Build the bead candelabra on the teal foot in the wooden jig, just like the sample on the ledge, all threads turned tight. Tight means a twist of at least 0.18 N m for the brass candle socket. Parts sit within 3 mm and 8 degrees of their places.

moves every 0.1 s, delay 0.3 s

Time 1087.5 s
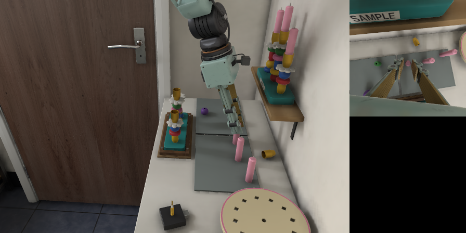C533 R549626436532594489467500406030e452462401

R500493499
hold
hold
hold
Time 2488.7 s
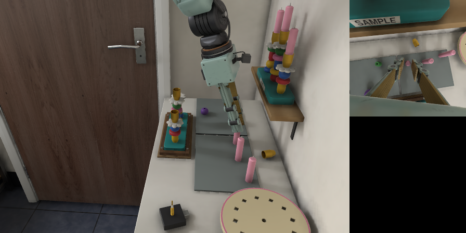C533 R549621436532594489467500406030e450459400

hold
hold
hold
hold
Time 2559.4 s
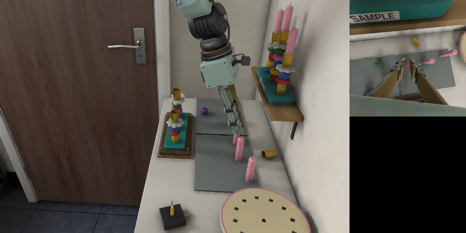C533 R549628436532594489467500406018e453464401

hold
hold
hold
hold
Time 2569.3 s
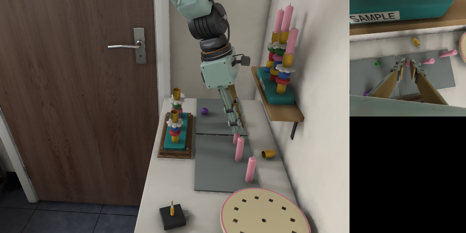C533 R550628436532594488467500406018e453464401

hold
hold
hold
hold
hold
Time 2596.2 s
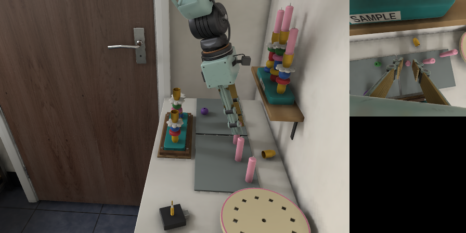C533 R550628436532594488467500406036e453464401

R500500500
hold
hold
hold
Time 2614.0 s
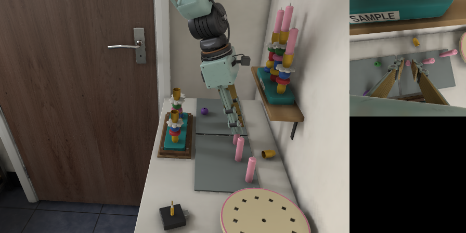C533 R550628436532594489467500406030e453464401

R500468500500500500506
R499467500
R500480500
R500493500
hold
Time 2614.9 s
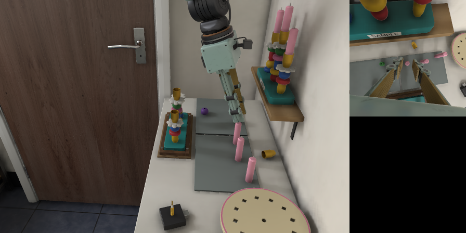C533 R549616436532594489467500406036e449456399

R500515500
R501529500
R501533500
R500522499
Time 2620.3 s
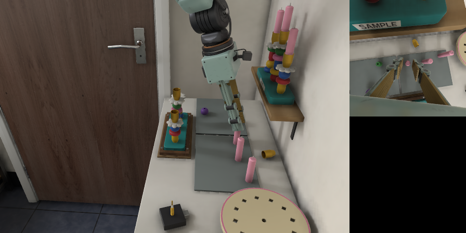C533 R550627436532594488467500406036e453463401

R499500500500500500478
R500501500
hold
hold
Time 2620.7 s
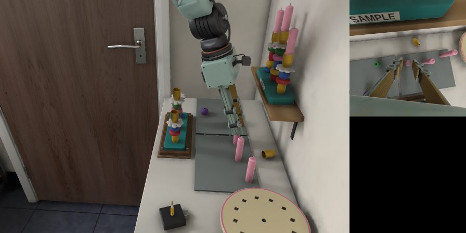C533 R550628436532594489467500406036e453464401

hold
hold
hold
R500500500500500500493
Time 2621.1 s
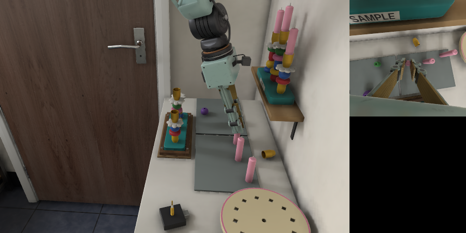C533 R550628436532594488467500406018e453464401

R500500500500500500504
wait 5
R500491500
R500484500
R499489500
R500504500
R500512500
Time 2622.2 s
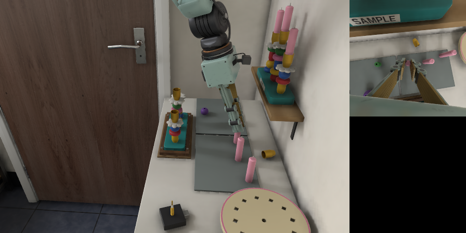C533 R550624436532594489467500406018e452462401

R500510500
R500506500
hold
hold
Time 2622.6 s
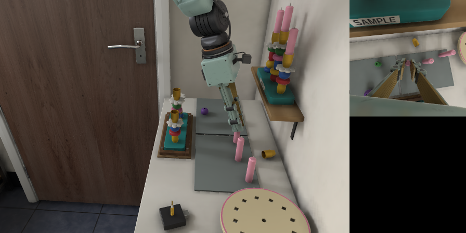C533 R550627436532594488467500406018e453464401

hold
R500500500500500500511
hold
hold
hold
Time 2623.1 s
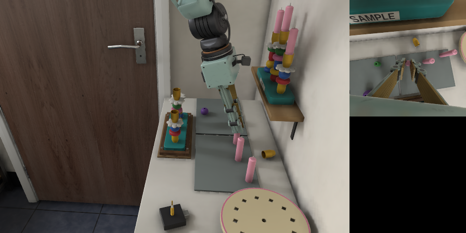C533 R550628436532594489467500406019e453464401

hold
hold
R500483500
R500468500500500500506
R499467500
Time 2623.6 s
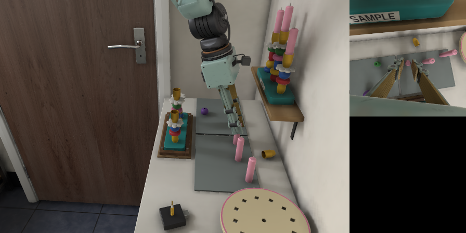C533 R550628436532594488467500406030e453464401

R500480501
R500493500
hold
hold
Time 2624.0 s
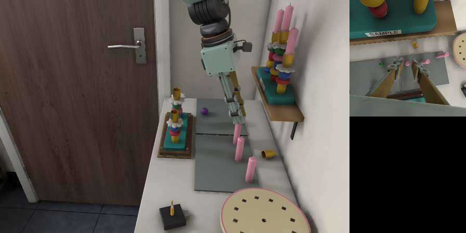C533 R549617436532594489467500406036e449457399

hold
hold
hold
R500515500
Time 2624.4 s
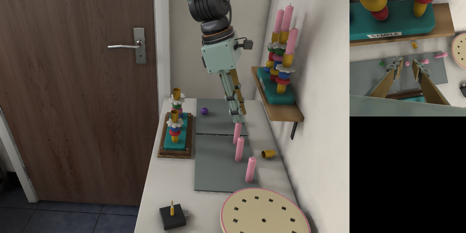C533 R549616436532594489467500406036e449457399

R500529500
R501533500
R500522500
R500510500
hold
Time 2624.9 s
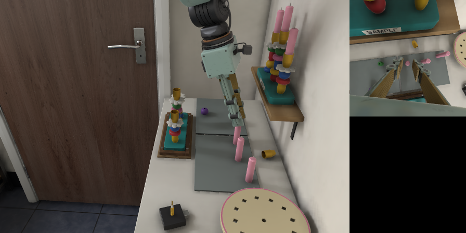C533 R550625436532594488467499406036e452462401

hold
R500499500500500500478
hold
hold
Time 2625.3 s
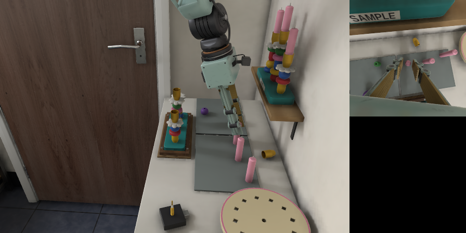C533 R550628436532594488467500406036e453464401

hold
hold
hold
hold
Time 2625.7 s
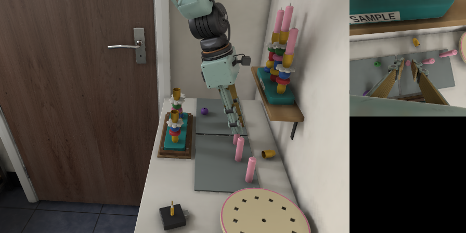C533 R550628436532594488467500406019e453464401

R500500500500500500493
R500500500500500500504
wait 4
R500491500
R500484500
R499490500
R500504500
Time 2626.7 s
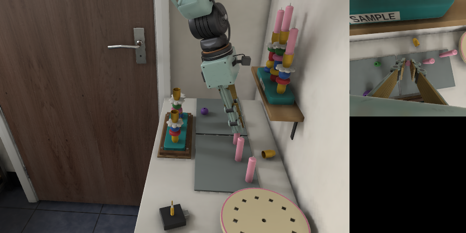C533 R550627436532594488467500406018e452463401

R501512500
R500510500
hold
R500502500
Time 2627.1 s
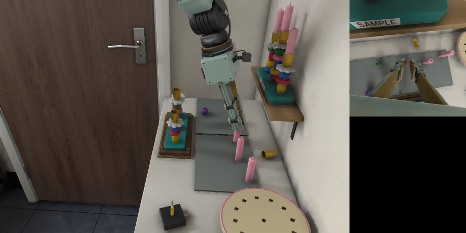C533 R550627436532594488467499406018e452463401

hold
hold
R499500500500501500511
hold
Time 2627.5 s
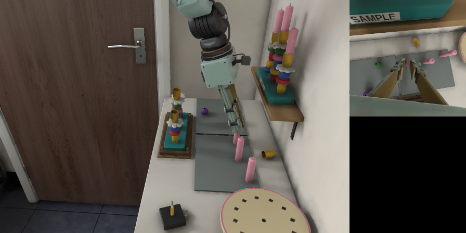C533 R550628436532594488467500406018e453464401

R500500500
hold
hold
hold
hold
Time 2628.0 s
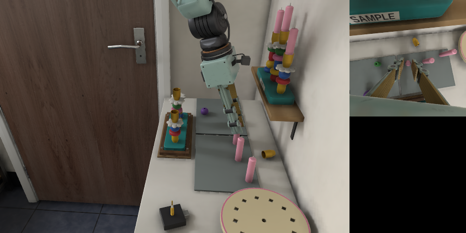C533 R550628436532594488466500406030e453464401

R500484500
R500468500500500500506
R499467500
R500481500
R500494500
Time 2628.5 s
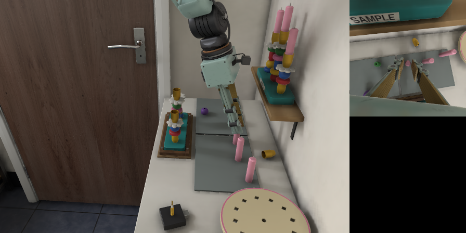C533 R550624436532594488466500406030e451460400

R500497500500500500500
hold
hold
hold
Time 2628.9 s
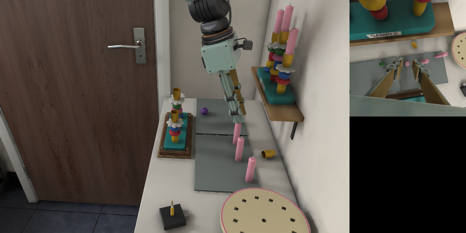C533 R549616436532594488466500406036e449457399

hold
R500515500
R500530500
R501533500
R500522500
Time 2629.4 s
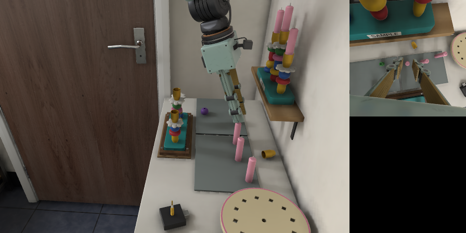C533 R549617436532594488466500406036e450458399

R500509500
hold
hold
R500500500500500500478
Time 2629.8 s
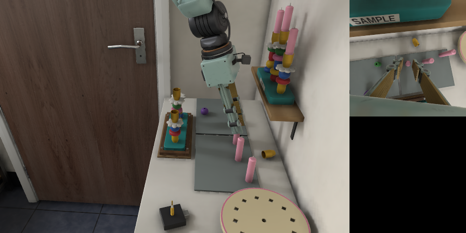C533 R550628436532594488466500406036e453464401

hold
hold
hold
hold
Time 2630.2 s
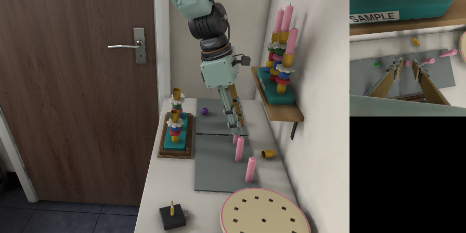C533 R550628436532594488466500406036e453464401

hold
hold
R500500500500500500493
R500500500500500500504
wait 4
R500491500
R500484500
R499490500
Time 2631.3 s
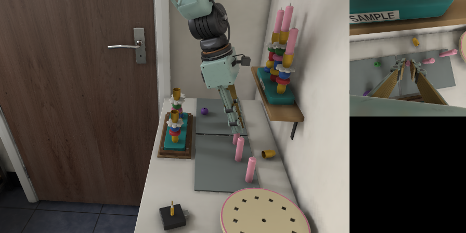C533 R550628436532594488466500406018e453464401

R501504500
R501512500
R500510500
R500506500
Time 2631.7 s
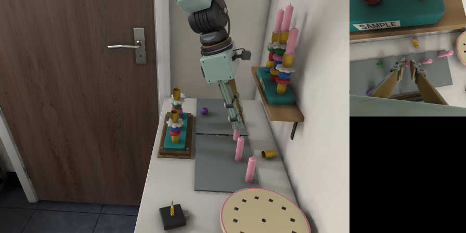C533 R550625436532594488466500406018e452462401

hold
hold
hold
hold
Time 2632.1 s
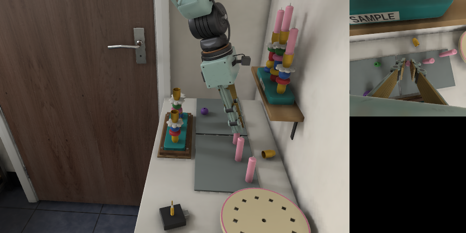C533 R550628436532594488466500406018e453464401

R500500500500500500511
hold
hold
hold
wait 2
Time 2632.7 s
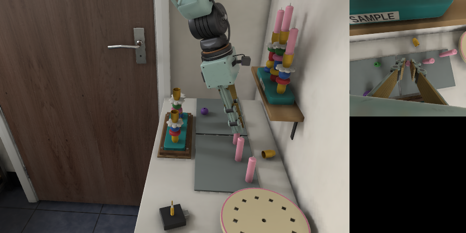C533 R550628436532594488466500406029e453464401

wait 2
R500483500
R500468500500500500506
R499467500
R500481501
R500493500500500501500
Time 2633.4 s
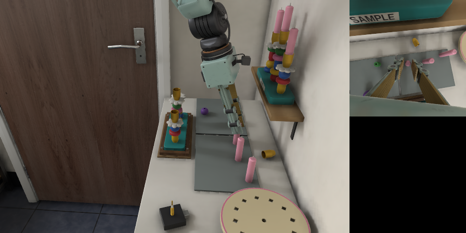C533 R550624436532594488466500406030e451460400

hold
hold
hold
hold
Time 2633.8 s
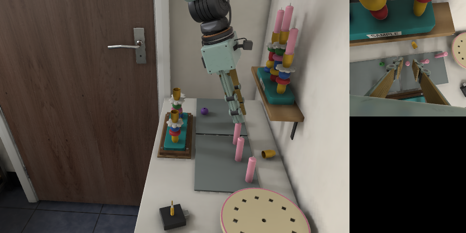C533 R549616436532594489466500406036e449456399

hold
R500515500
R500530500
R501533500
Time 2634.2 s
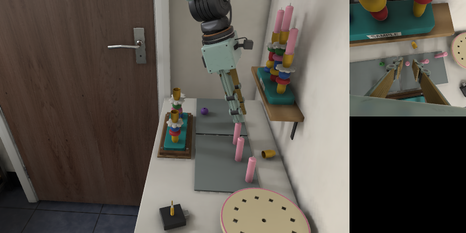C533 R549616436532594489466500406036e449457399

R500522500
R499509500
R499505500
hold
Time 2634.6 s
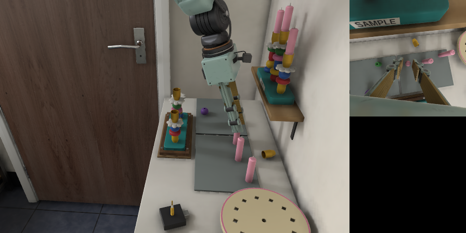C533 R550627436532594488466500406036e453463401

R500500500500500500478
R500500500
hold
hold
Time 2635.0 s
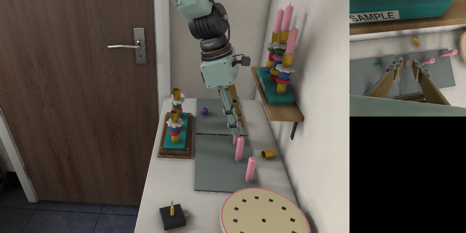C533 R549628436532594489466500406036e453464401

hold
hold
hold
R500500500500500500493
